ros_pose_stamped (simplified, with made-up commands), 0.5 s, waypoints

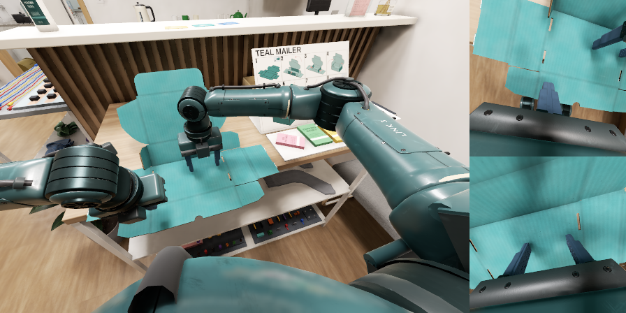R 489 -50 844, 7 0 -100, -1 -100 0, 70. L 367 92 879, 36 -5 -93, -1 -100 5, 0. Base. Head -18 44. Camera 108 -26 1236, 68 -22 -70, -31 -95 0
right_pose: {position: {x: 0.4893, y: -0.0502, z: 0.8443}, orientation: {x: -0.999, y: 0.005, z: -0.033, w: 0.002}}
right_gripper: {position: 0.0700}
left_pose: {position: {x: 0.3667, y: 0.0924, z: 0.8789}, orientation: {x: 0.982, y: -0.001, z: 0.185, w: 0.027}}
left_gripper: {position: 0.0000}
base: {forward: 0.0000, left: 0.0000, turn_left: 0.000}
head: {pan: -0.315, tilt: 0.769}

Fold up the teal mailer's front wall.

right_pose: {position: {x: 0.4889, y: -0.0510, z: 0.8245}, orientation: {x: -0.999, y: 0.005, z: -0.033, w: 0.000}}
left_pose: {position: {x: 0.3347, y: 0.0599, z: 0.8707}, orientation: {x: 0.982, y: -0.003, z: 0.191, w: 0.010}}
left_gripper: {position: 0.0004}
